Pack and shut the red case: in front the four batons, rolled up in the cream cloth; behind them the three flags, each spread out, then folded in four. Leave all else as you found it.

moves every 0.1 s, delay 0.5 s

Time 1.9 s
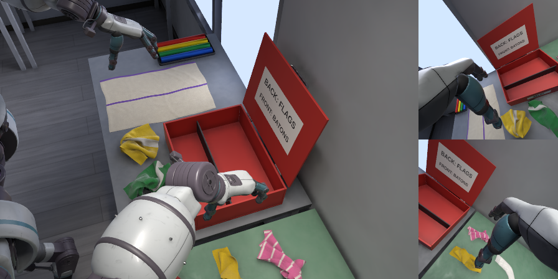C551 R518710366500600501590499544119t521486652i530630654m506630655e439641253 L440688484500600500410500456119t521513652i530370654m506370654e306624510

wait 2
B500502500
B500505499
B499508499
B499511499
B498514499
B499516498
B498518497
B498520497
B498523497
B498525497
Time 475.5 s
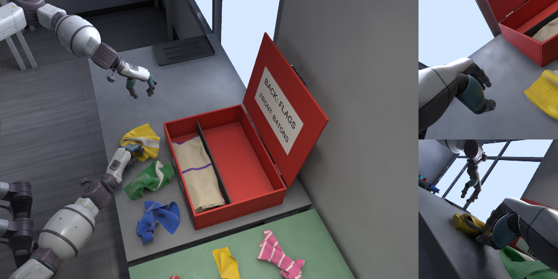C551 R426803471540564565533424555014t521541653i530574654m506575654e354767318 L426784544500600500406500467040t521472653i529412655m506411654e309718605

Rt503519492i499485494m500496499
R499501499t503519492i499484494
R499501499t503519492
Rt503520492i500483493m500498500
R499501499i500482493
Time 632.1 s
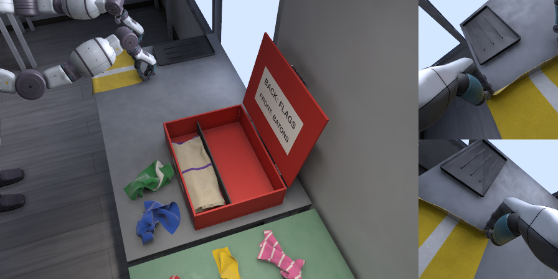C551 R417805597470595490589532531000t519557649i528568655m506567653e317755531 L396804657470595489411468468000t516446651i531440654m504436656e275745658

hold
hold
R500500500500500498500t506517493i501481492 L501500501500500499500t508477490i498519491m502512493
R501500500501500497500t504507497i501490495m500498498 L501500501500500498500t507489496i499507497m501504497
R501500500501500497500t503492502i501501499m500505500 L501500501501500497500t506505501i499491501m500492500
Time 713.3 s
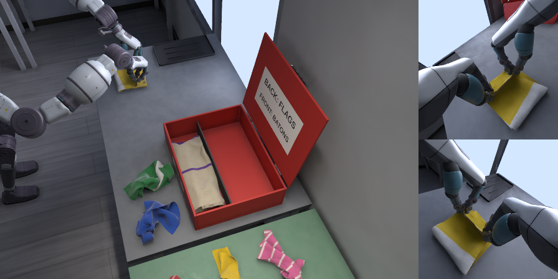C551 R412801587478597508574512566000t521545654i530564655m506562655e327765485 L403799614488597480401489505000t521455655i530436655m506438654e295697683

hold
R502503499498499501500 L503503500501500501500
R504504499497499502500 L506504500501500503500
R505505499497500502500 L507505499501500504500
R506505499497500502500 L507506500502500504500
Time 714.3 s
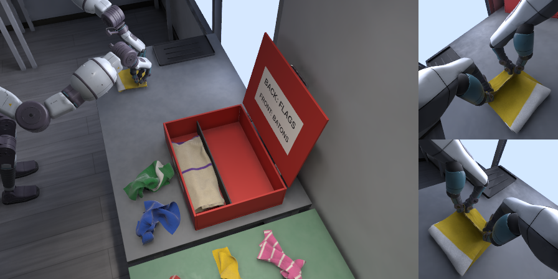C551 R414803587473596503574518565000t521545654i530564655m506562655e329764490 L405802614481596481402481504000t521455655i530436655m506438654e298701679

R501501500500500498500t501501498i500505500m500508499 L502501500502500498500t500498498i500496499m500491500
R501500500501499496500t500495499i500511500m500513500 L501499501502501497500t500504499i500489500m500487500
R501500499501499496500t500494500i500511499m500512500 L500499501502501496500t500506499i500488500m500488500
R500500501501499496500m500507500 L501499500501501496500t500506500i500490499m500493500e498501505
R501500501501500496500 L502500500501500496500i500497499e497504506
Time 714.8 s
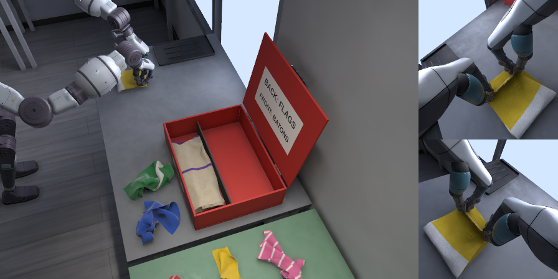C551 R417805587471596498573524564000t521545654i530564655m506562655e331762494 L408804614476596483403476504000t521455654i530436655m506438654e301705673

R504500503502500496500i500501500 L505501501501500496500e497504504
R508498504503500495500 L508499501501500495500
R508500504503500495500i500499500 L509500501501500494500
R508501505503500494500 L510501502501500493500
R509500505504500494500 L510501502501500493500
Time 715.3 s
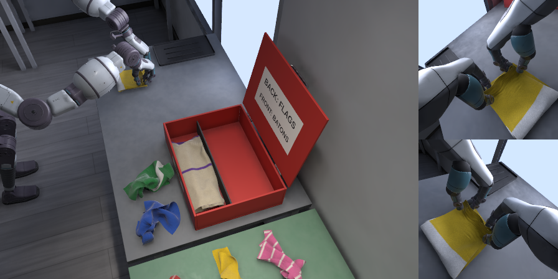C551 R417805586477597499573518565015t521541653i530576654m506576654e330763491 L409804614482597486402482505015t521460653i530424654m506424654e300705675

R509500505504500494500 L510501502501500494500e498505502
R509501505503500494500 L510500501501500494500e498509503
R508501505503500495500 L510500502501500494500e498509503
R505500503502500497500 L506501502501500496500e499506502
hold
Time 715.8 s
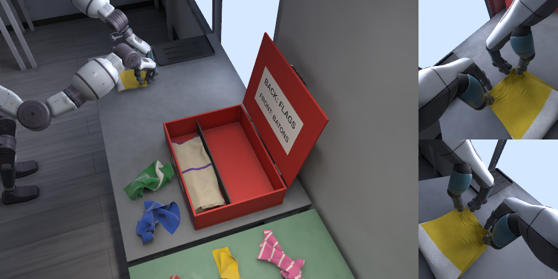C551 R422805589486599504575508566015t521540653i530575654m506576654e329765491 L414804615492599488400492504015t521460653i530424654m506424654e300705675

L500500499500500499500
hold
hold
hold
R498485492501501497500t500496500i500504500m500503500 L498489504501500499500t500504500i500496500m500496500
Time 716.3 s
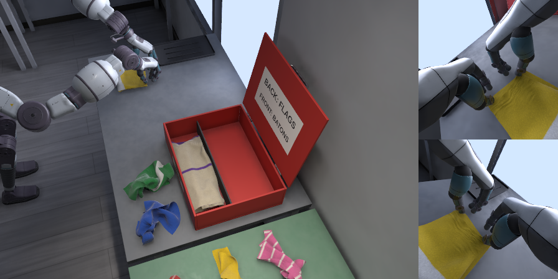C551 R425805591493599508575501566015t521540653i530575654m506576654e328766491 L418805616499599490400499504016t521460653i530424654m506424654e300708676

R495471482502503494500t500493500i500507500m500507500e493494471 L494478508501501498500t500507500i500493500m500493500
R490464470503504492500t500493500i500507500 L489470512502501497500
R483470466504504492500 L483474513502501497500
R479478463504504493500 L479478514502501497500
R479482462503504493500 L478482514501501497500
R477485462503504494500 L476483513501500497500e481483525
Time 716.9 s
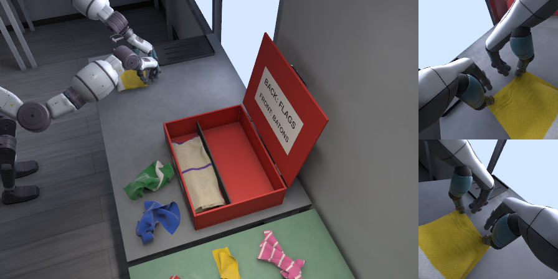C551 R425802589495600508575498566019t521538653i530578654m506578654e327766486 L418802617500600490400501505020t521462653i530422654m506422654e298705678

R475487462503504494500 L474485512501500497500e480483524
R473489462503504493500 L472485511502501497500
R472490462503504493500 L471487510502501497500
R470493463503504493500e464486452 L470490508502501498500
R470494464503504493500 L469493507501501498500
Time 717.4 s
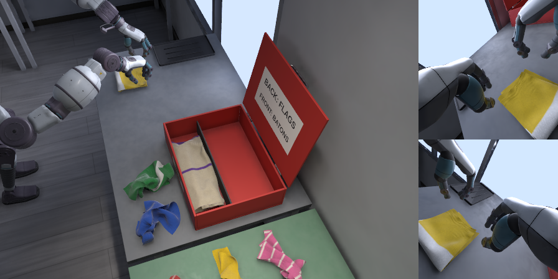C551 R417788572510599514579484559030t521533653i530583654m506583654e316765462 L409790623507600493400507506029t521467653i530417654m506417654e289696691

R469495465503504493500 L469493504501501498500
R467497465503504494500 L468495503502501497500
R466499466503504494500e460468456 L468496501502501497500e481499517
R468500469502504494500e466456459 L469498500502501498500e483499515
R479500481501502496500e480464473 L480499499e489499509
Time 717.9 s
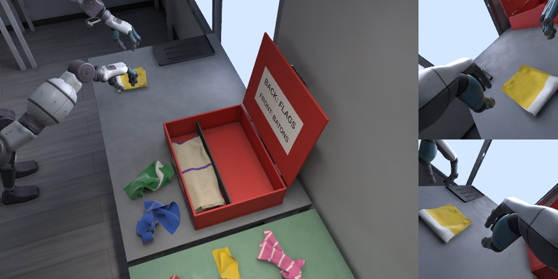C551 R403783553524595518580470552030t521533653i530583654m506583654e298760438 L395784628512599496401513508029t521467653i530417654m506417654e278691703

R492500492 L492500499500500500500e496499503
hold
hold
hold
hold
